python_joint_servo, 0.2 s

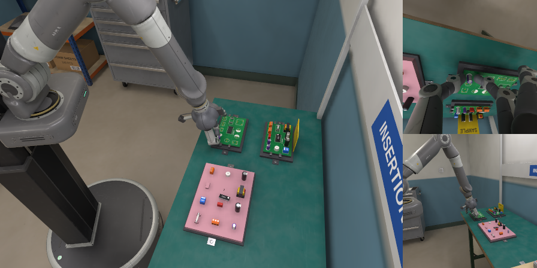R joints 7 43 10 115 -42 7 -43, 623 29 46, 31 5 -95, 15 98 10, 17, tips 0 -21 176, 30 109 169, 0 19 178, -30 109 169. Torso joints 814. Camera 539 -675 811, 2 69 -73, 100 -8 -4
arm.servo_j([0.125, 0.754, 0.179, 2.006, -0.739, 0.114, -0.745])
arm.gripper.move(0.017)
arm.move_thumb(0.000, -0.021, 0.176)
arm.move_index(0.030, 0.109, 0.169)
arm.move_middle(0.000, 0.019, 0.178)
arm.move_ring(-0.030, 0.109, 0.169)
torso.move(0.814)

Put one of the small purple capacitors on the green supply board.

arm.move_index(0.030, 0.119, 0.162)
arm.move_middle(0.000, 0.018, 0.178)
arm.move_ring(-0.030, 0.119, 0.162)
